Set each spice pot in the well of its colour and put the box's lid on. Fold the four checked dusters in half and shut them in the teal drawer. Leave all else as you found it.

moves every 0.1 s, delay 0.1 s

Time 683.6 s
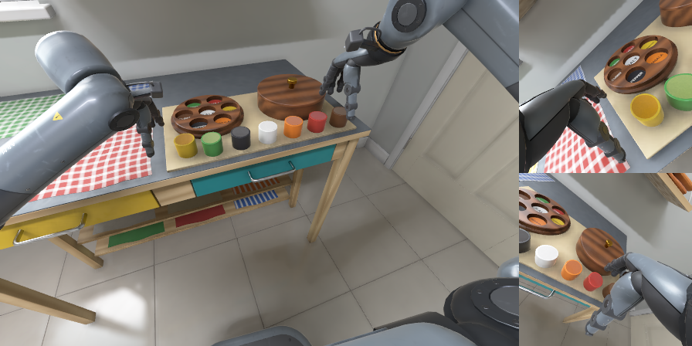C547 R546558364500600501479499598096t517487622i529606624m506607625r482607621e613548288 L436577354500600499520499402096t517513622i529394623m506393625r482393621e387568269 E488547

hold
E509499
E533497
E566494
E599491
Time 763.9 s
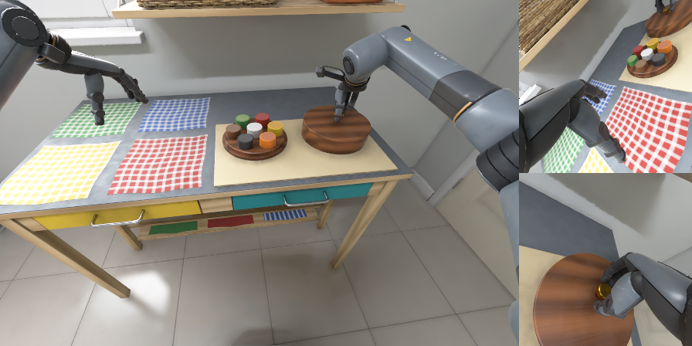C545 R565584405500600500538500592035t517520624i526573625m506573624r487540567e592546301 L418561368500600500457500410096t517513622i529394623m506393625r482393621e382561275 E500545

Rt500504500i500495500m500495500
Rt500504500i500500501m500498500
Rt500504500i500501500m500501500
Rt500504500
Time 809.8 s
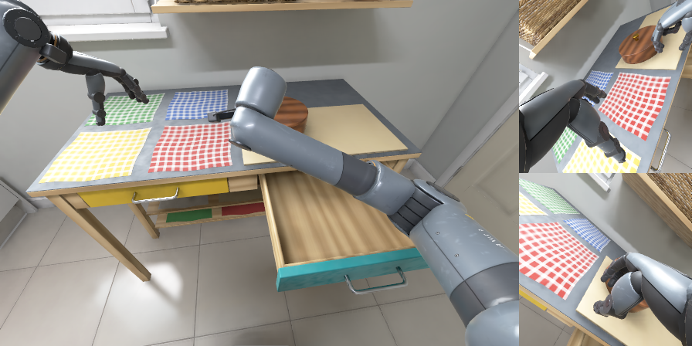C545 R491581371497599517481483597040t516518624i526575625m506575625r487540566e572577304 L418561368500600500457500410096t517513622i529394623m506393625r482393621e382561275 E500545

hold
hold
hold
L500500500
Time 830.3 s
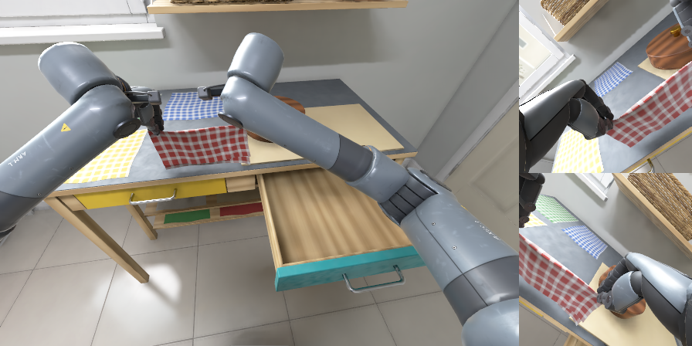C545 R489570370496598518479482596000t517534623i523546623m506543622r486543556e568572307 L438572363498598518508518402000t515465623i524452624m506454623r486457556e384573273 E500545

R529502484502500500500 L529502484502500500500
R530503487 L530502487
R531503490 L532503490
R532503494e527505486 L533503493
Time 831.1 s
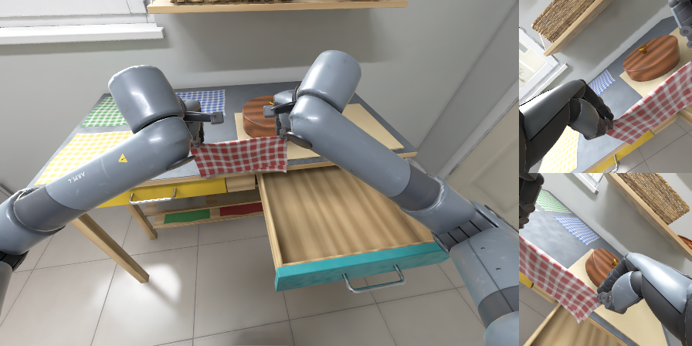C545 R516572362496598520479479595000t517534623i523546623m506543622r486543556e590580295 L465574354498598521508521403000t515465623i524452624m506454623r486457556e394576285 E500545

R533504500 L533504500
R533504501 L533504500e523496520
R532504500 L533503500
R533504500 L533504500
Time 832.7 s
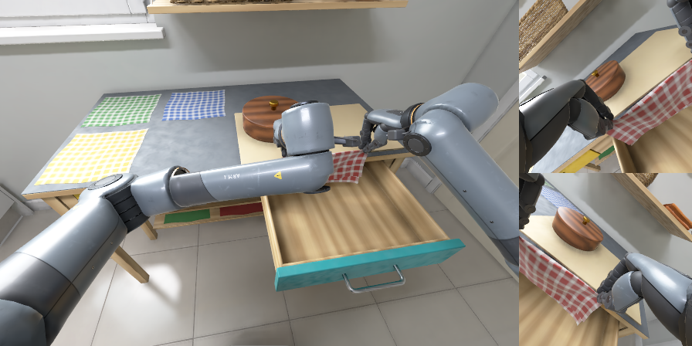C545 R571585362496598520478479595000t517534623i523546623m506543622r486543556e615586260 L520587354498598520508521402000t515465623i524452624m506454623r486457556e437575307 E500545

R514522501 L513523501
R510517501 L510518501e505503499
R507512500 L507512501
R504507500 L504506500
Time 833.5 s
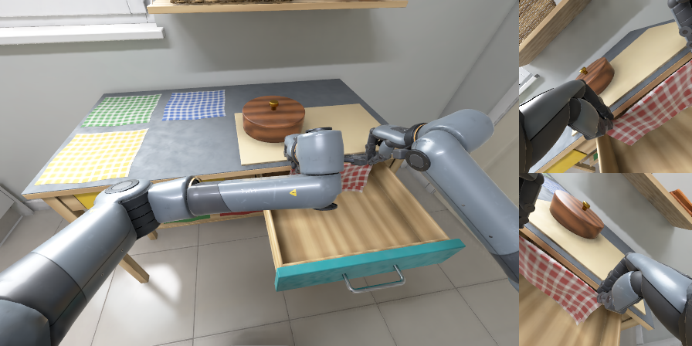C545 R578595363496598520479479595000t517534623i523546623m506543622r486543556e615590253 L527597355498598521507521402000t515465623i524452624m506454623r486457556e442578307 E500545

hold
R499499500
hold
hold
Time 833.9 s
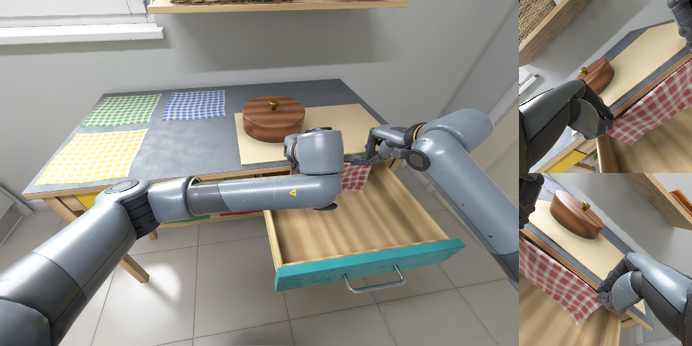C545 R578594363496598520479479595000t517534623i523546623m506543622r486543556e615590253 L527597355498598521507521402000t515465623i524452624m506454623r486457556e442578307 E500545

hold
hold
hold
hold
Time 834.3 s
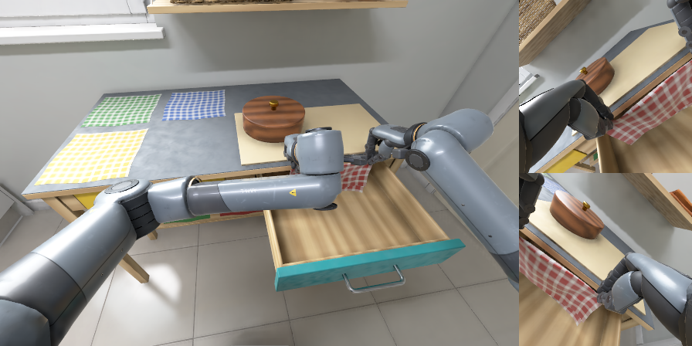C545 R578594363496598520479479595000t517534623i523546623m506543622r486543556e615590253 L527597355498598521507521402000t515465623i524452624m506454623r486457556e442578307 E500545

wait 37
R499503501 L500503502
R499507503 L499507504
R499510505500500501500 L499510506
R499511505 L499511506
R500512500 L499511500
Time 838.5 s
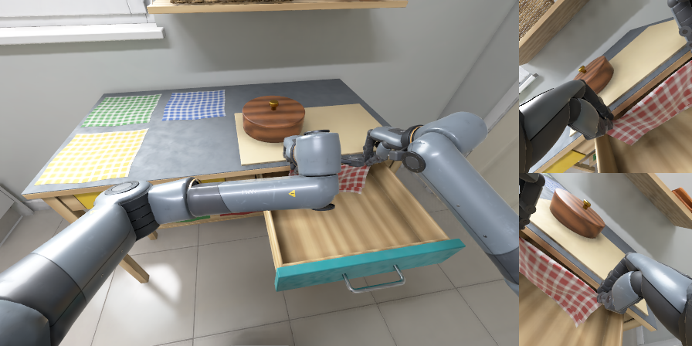C545 R577597364495598520479479595000t517534623i523546623m506543622r486543556e614591254 L527600356498598521507521402000t515465623i524452624m506454623r486457556e442578306 E500545

R500512495 L500510494
R501510490 L502509490
R502508487 L502509487
R502509487 L502509487
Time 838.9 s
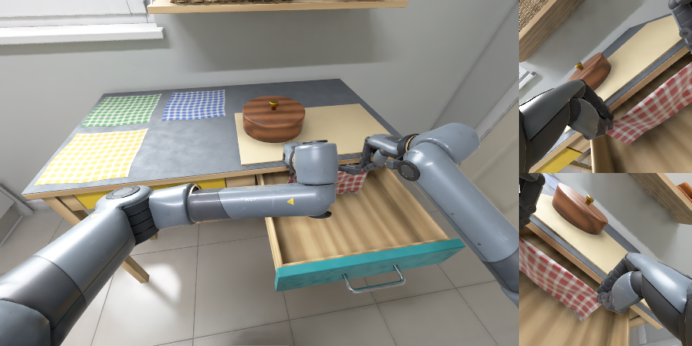C545 R577602362495598520479479595000t517534623i523546623m506543622r486543556e614593250 L527604355498598521508521402000t515465623i524452624m506454623r486457556e441581305 E500545

R502510488 L502509488
R502510488499501500500 L501511489499500500500
R502511488498501500500 L501511489498500500500e499504498
R501511489498500499500 L501511489498500500500e499503499
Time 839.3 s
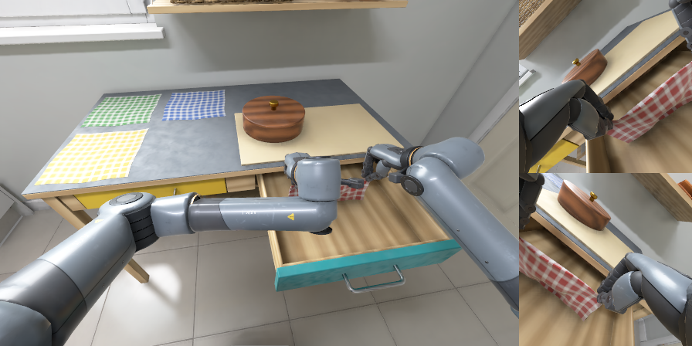C545 R578606357495598520479480596000t517534623i523546623m506543622r486543556e614594244 L527609349498598520507520402000t515465623i524452624m506454623r486457556e441584304 E500545

R501511490498499499500 L501511489498500500500
R502511489498500500500 L501511489
R502511489 L502511490499500500500
R502511489499500500500 L502511490498500500500
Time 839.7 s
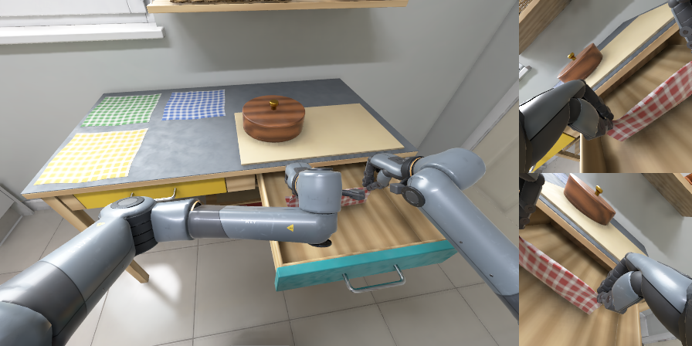C545 R579611352496598517479482596000t517534623i523546623m506543622r486543556e614595239 L528613344498598518507518402000t515465623i524452624m506454623r486457556e441586303 E500545

R502511490498500499500 L501512489
R501511490498500499500 L501512489498500500500
R501512489498500500500 L501511489
R502511489 L502510489499500500500
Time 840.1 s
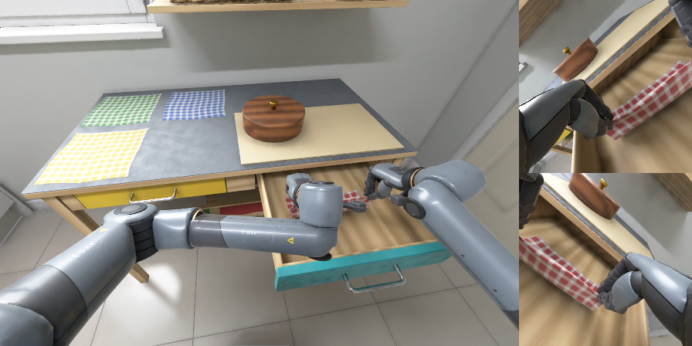C545 R580616348496599515479485597000t517534623i523546623m506543622r486543556e614595234 L529618340498599515507515401000t515465623i524452624m506454623r486457556e441589301 E500545

R502511489499500500500 L502511489499500500500
R502512489498500499500 L501512490498500500500
R501511489 L501512490
R501511489498500500500 L501512490498500500500
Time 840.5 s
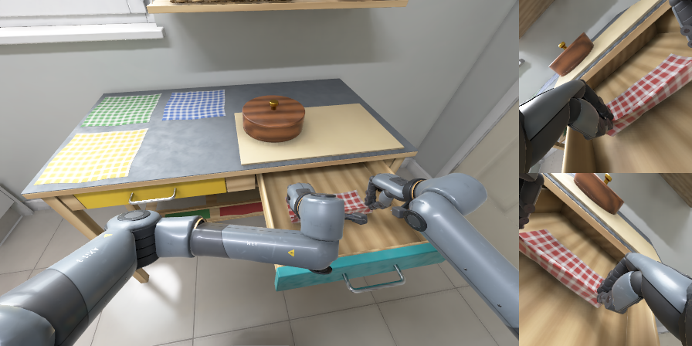C545 R581621343497599513479487597000t517534623i523546623m506543622r486543556e613596229 L529623335498599513508513401000t515465623i524452624m506454623r486457556e442591299 E500545

R502511489498500500500 L501511489e499503497
R502511490 L501511489499500500500
R502512490499500499500 L501511490499500500500
R501511490498500499500 L501510491498500499500
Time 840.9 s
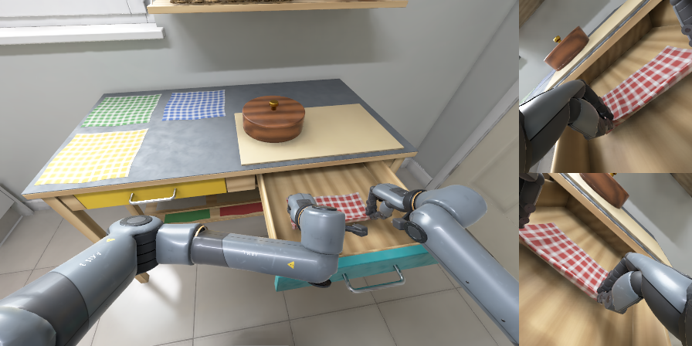C545 R581626338497599511479489597000t517534623i523546623m506543622r486543556e612596224 L530628330499599511508511401000t515465623i524452624m506454623r486457556e442594298 E500545

R501509491 L501509491
R501507493 L501507493
R501505495499500500500 L501505495
R501503498 L501503498499500500500
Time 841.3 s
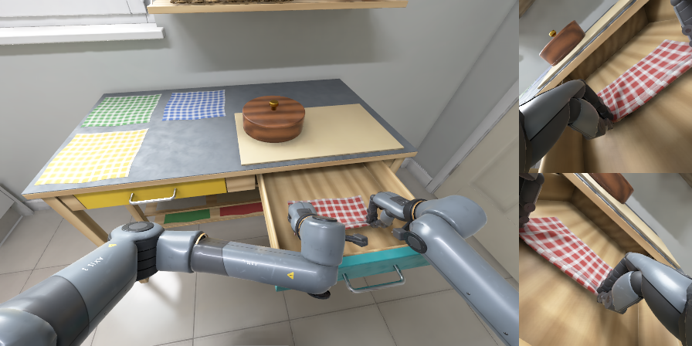C545 R582630334498600509479491597000t517534623i523546623m506543622r486543556e612596220 L530632327499600510508510401000t515465623i524452624m506454623r486457556e442596296 E500545

hold
hold
hold
Rt503527489i499489495m500493495r500500501 Lt505473489i499514494m500508495r500501501
Rt502511496i500504500m500508500r500499504 Lt503490496i500498499m500494499r500502504
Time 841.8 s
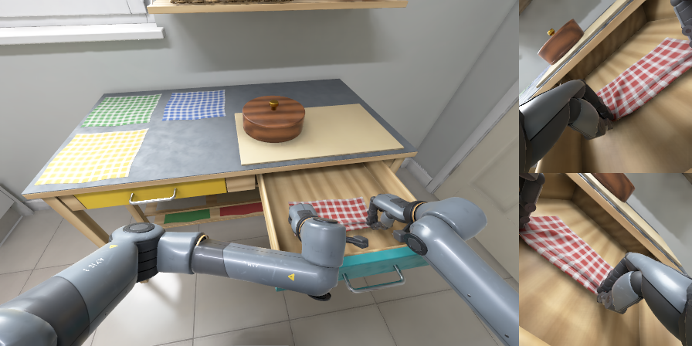C545 R582631334498600508479491597000t517534623i523546623m506543622r486543556e612596220 L531633326499600509508509401000t515465623i524452624m506454623r486457556e442596296 E500545

Rt500492500i502522502m500526503r500497507 Lt502510500i502480501m500481501r500501507
Rt500484501i502526502m500529503r500499506 Lt501517501i502476501m500477502r500502509
Rt500481502i502523500m500523502r500500506 Lt500520502i502480500m500479502
Rt500489501i501513499m500513500r500500504 Lt500511501i501488499m500487501
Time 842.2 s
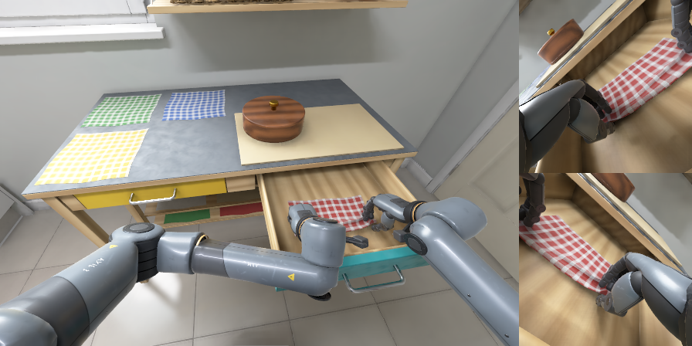C545 R582631334498600508479492597026t517525623i525567626m506569625r487541563e612596220 L530633326499600509508509401025t517474623i525432625m506434624r487459564e442596296 E500545

Rm500504499 Lt500506500m500494500
Li500498500
Rm500499500
Lt500503500
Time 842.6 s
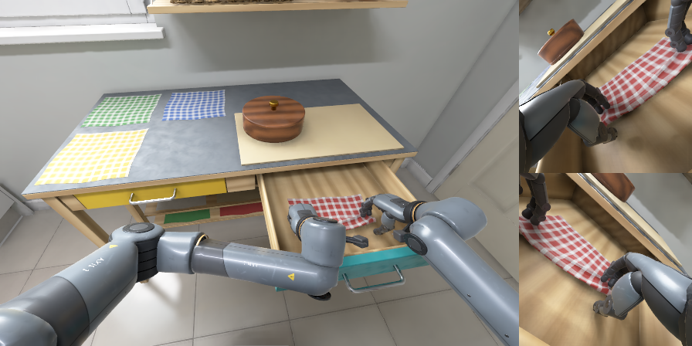C545 R582631334498600508479492597040t517518624i526575625m506575624r487540566e612596220 L530633326499600509508509401040t517481623i526425625m506425624r487460566e442596296 E500545

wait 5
Lt500501501
hold
hold
R500498499 L500499499
R500494499 L500495498
R500490499 L500490499
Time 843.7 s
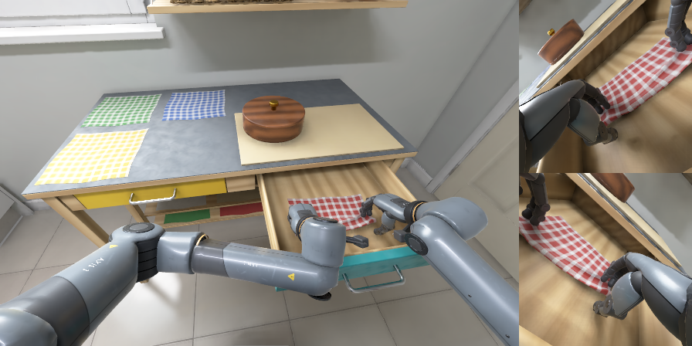C545 R582630333498600508479491597040t517518624i526575625m506575625r487540566e612596220 L530632326499600509508509401041t517482624i526425625m506425624r487460566e442596296 E500545

R500486500 L500486500t500499499
R500484502 L499484502
R499484505 L499483505e501492506
R499484506 L499484506
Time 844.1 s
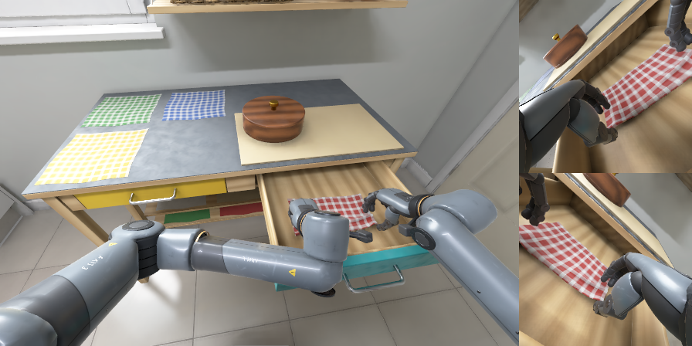C545 R582624334498600508479491597040t517518624i526575625m506575625r487540566e613594221 L530626326499600509508509401040t517481623i526425625m506425624r487460566e442595296 E500545

R499483507 L499484507
R499484507 L499483507
R499483507 L499483507
R499484507 L499485506
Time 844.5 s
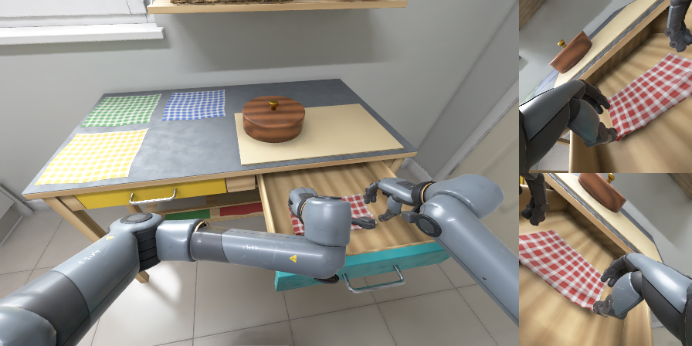C545 R582617337498600508479492597040t517518624i526575625m506575625r487540566e615593225 L530619329499600509508509401040t517481623i526425625m506425624r487460566e443592299 E500545

R499486506 L499486506
R500488505 L499488505
R500491504 L500491503
R499495502 L500494502
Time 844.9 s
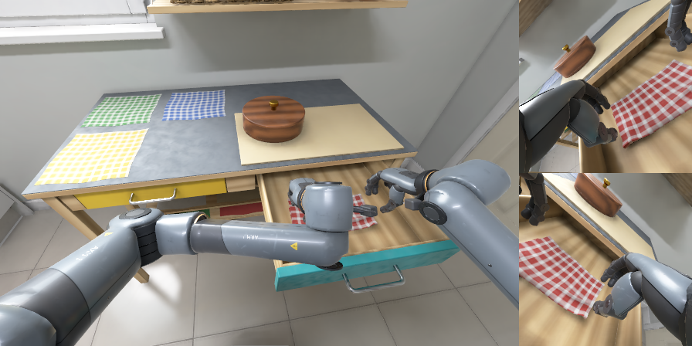C545 R581611339498600508479491597040t517518624i526575625m506575625r487540566e616591230 L529614332499600509508509401040t517481623i526425625m506425624r487460566e443590300 E500545

R499498501
hold
R500500500
hold
L500501502499500500500
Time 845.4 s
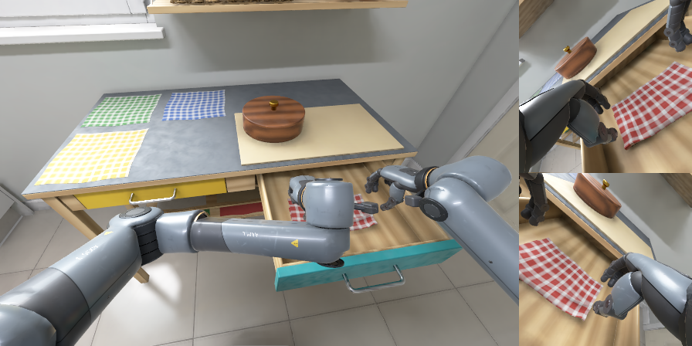C545 R581611340498600508479492597040t517518624i526575625m506575625r487540566e617591231 L530613332499600509508509401040t517481623i526425625m506425624r487460566e444590300 E500545

L500504507497500500500
L500507512495499500500
L500510515494499499500
L500511517493499499500e500498502
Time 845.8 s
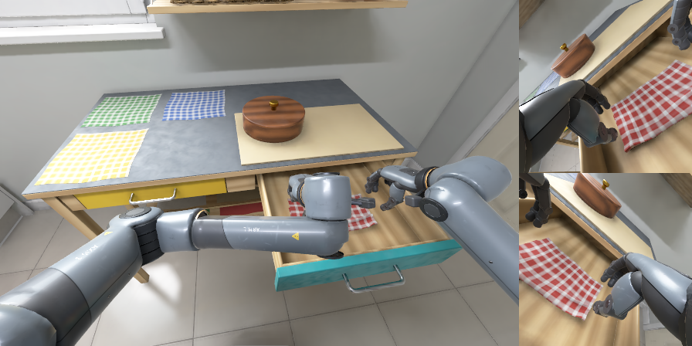C545 R581611340498600508479491597040t517518624i526575625m506575625r487540566e617591231 L530614335499600505508505400040t517481623i526425625m506425624r487460566e444590300 E500545

L500512519492499499500e502496503
L501512520492499499500
L501512519492499499500
L500513517493499499500
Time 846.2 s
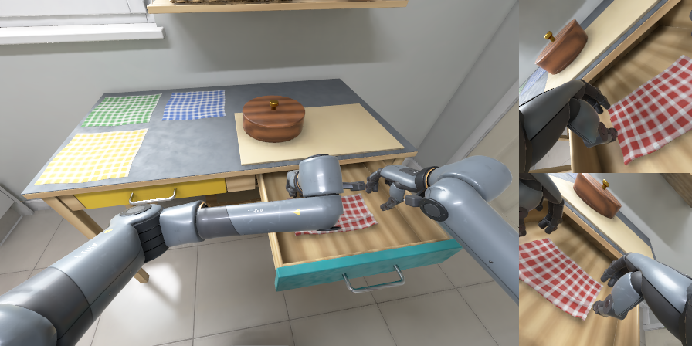C545 R581610340498600508479491597040t517518624i526575625m506575625r487540566e617591231 L530620342500600493510493401040t517481623i526425625m506425624r487460566e445589301 E500545

L500515514494499499500e503497502
L500516510496500499500e499493504
L500517505e497495503
L499515501e497499501
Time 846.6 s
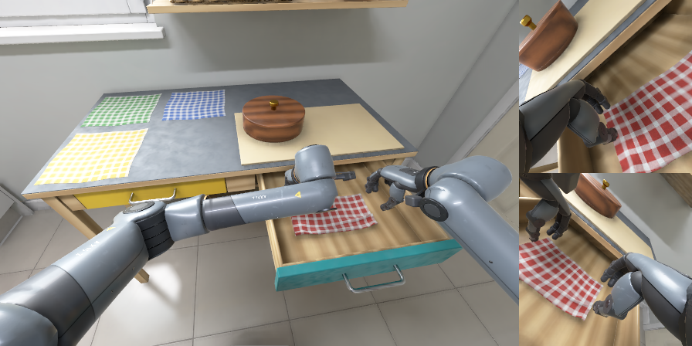C545 R581611340498600508479491597040t517518624i526575625m506575625r487540566e617591231 L530626348501599483510483402040t517481623i526425625m506425624r487460566e447587302 E500545

L500512500
L500507500
L500503500
hold
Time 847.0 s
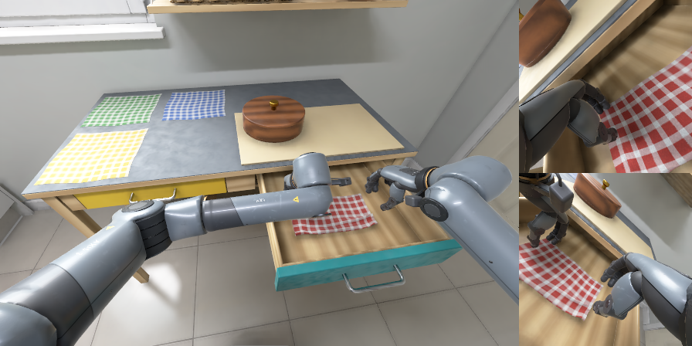C545 R581610340498600508479491597040t517518624i526575625m506575625r487540566e617591231 L530631349502599483510483402040t517481623i526425625m506425624r487460566e446587302 E500545

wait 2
L500502500
L500503500
L500504500
L500503499
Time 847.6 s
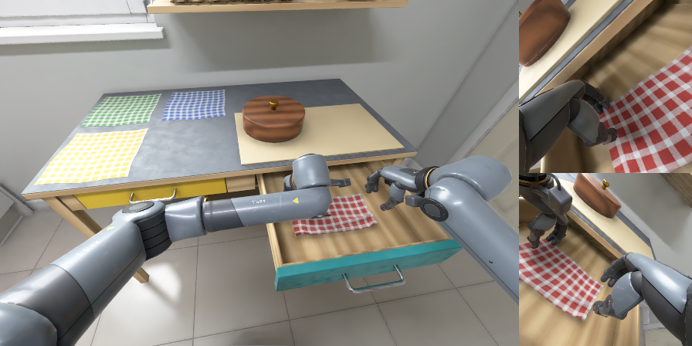C545 R581610340498600508479491597040t517518624i526575625m506575625r487540566e617591231 L530632349502599483510483402040t517481623i526425625m506425624r487460566e446587302 E500545

L500500500
L500500500i500499500
hold
hold
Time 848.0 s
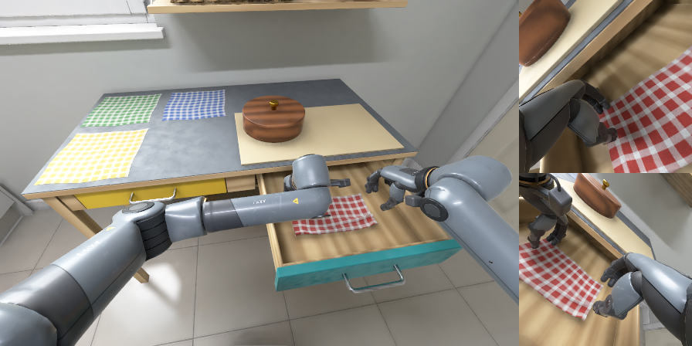C545 R581611340498600508479491597040t517518624i526575625m506575625r487540566e617591231 L530632349502599483510483402040t517481623i526426624m506425624r487460566e446587302 E500545

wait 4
L500501499
L500501498i500499501
L500501497
L500502497
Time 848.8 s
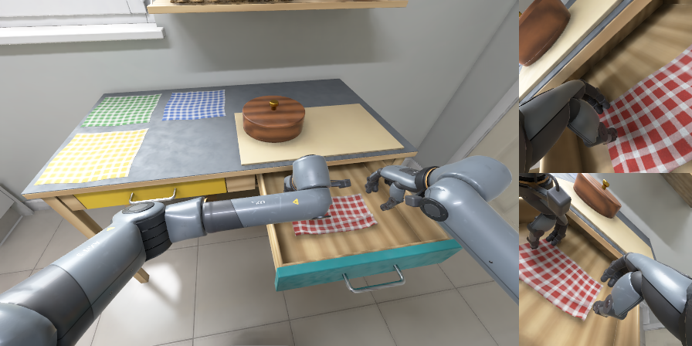C545 R581610340498600508479491597040t517518624i526575625m506575625r487540566e617591231 L530632348502599484510483402040t517481623i526425625m506425624r487460566e446588302 E500545

L500502497
L500502496
L500502496
L500502496
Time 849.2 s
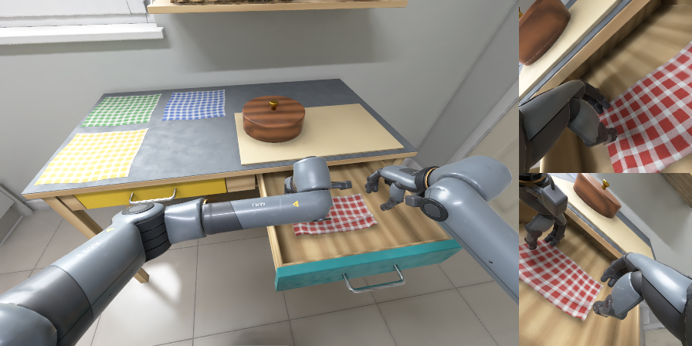C545 R581610340498600508479491597040t517518624i526575625m506575625r487540566e617591231 L531632347502599484510484402040t517481623i526424625m506425624r487460566e446588301 E500545

L500502497i500501499
L500501497
L500501496i500501499
L501501496i500501500
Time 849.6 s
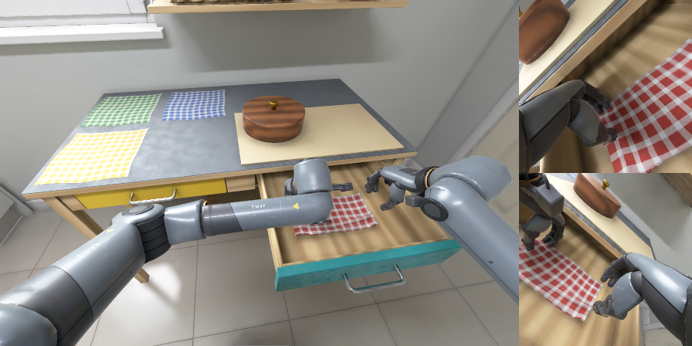C545 R581610340498600508479491597040t517518624i526575625m506575625r487540566e617591231 L531632346502599483510483402040t517481623i526425624m506425624r487460566e445588301 E500545

L501501497
hold
L500501499
hold
hold
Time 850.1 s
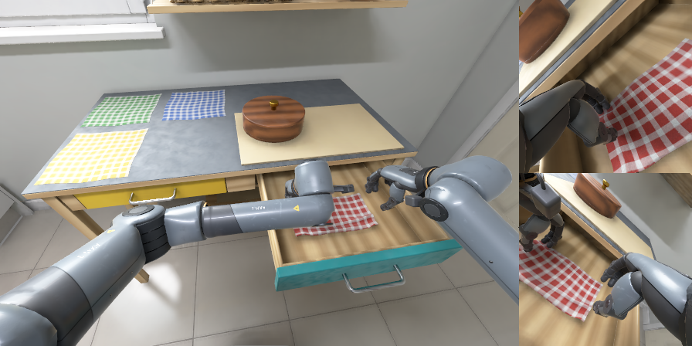C545 R581610340498600508479491597040t517518624i526575625m506575625r487540566e617591231 L531632344502599483510483402040t517481623i526426624m506425624r487460566e446589301 E500545

R499498504 L500494500i500500501
R497496508 L499487500
R496494512 L499479501
R495492514 L498474502502500500500
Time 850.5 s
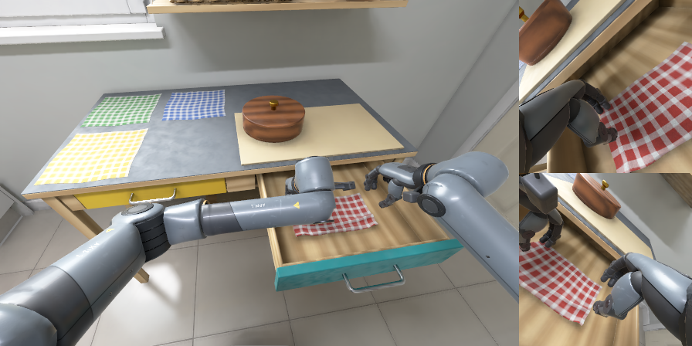C545 R580609342498600508479492597040t517518624i526575625m506575625r487540566e617591233 L531629344502599483510483402040t517481623i526426625m506425624r487460566e445588301 E500545

R495492515 L495473503506500501500i500500499
R495492516 L493473504509501501500
R495492517 L492472505510501501500
R494491516 L492472504509501501500e492488506
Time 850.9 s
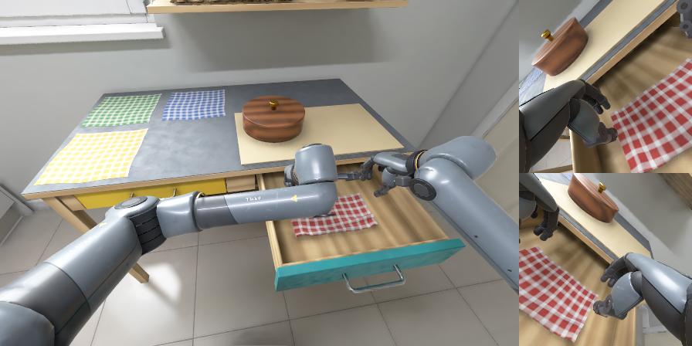C545 R578606349498600508479492597040t517518624i526575625m506575625r487540566e617590241 L529617346501600493509493401040t517481623i526426624m506425624r487460566e444585303 E500545

R495492515 L493474504508501501500e492488506
R496493513 L494478504508501501500e494490505
R497494510 L495483503506501501500
R497496507501500499500 L497487502504500501500
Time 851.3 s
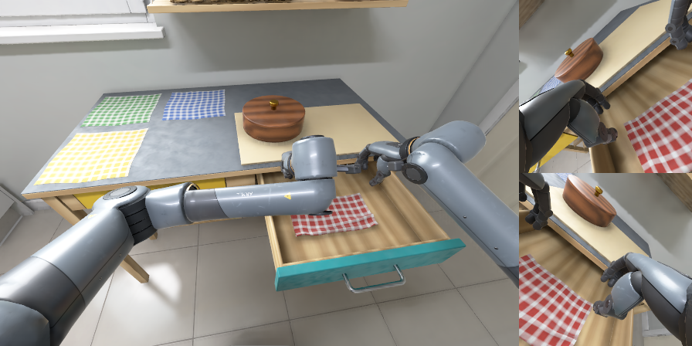C545 R576602355498600508479492597040t517518624i526575625m506575625r487540566e617588249 L526606349500600506508506400040t517481623i526426624m506425624r487460566e440580305 E500545

R498498504 L498493501
L499498500501500500500
hold
hold
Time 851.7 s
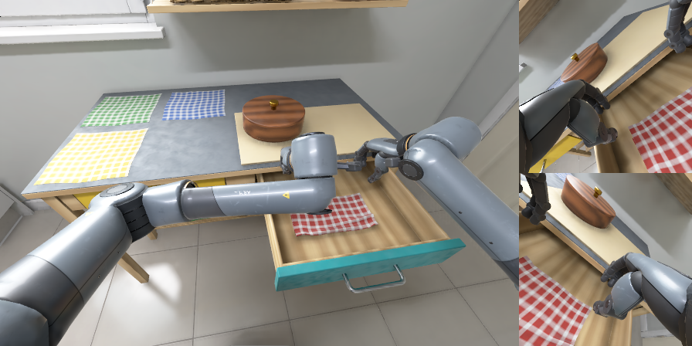C545 R576602357499600509479491597040t517518624i526575625m506575625r487540566e616588251 L525604349499600509508509401040t517481623i526426624m506425624r487460566e440579306 E500545

R501505500t500503500i500497500m500497500 L502506500t500498500i500502500m500502500
R503511500499500500500t500509500i499491500m500491500 L503512500499500500500t500492500i499507500m500508500
R504517500t500503500i500498500m500499500 L504517501t500498500i500502500m500502500
R504520500499500500500t501513497i499493498m500494498r500500499 L504520502499500500500t501492499i500503500m500503499r500500499
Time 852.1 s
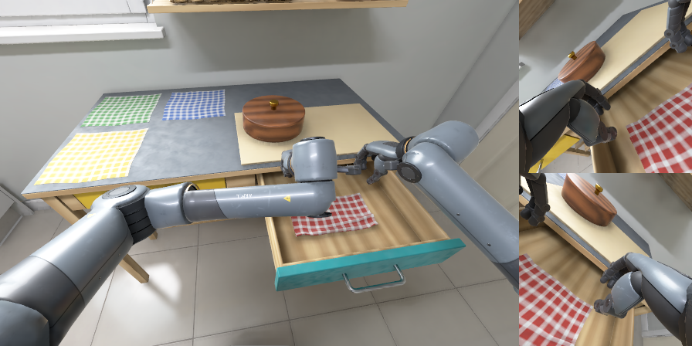C545 R577605357498600508479492597030t517523624i526570625m506570625r487540566e616588251 L526607349499600508508508401031t517477623i526430624m506429624r487460566e440580305 E500545

R505521500499500500500t500502500i500495500m500496500r500500501 L505521501499501500500t500500501m500502500r500500501
R505522500t500502500i500496500 L505522501t500498500i500504500m500504500
R505523500499499500500t499500501i500498501m500497501r500500501 L505523501499500499500t499498501i500504501m500504501r500500501
R505523500t500505499i500497499m500497499r500500499 L505523502t500496500i500504500m500504500e503505497
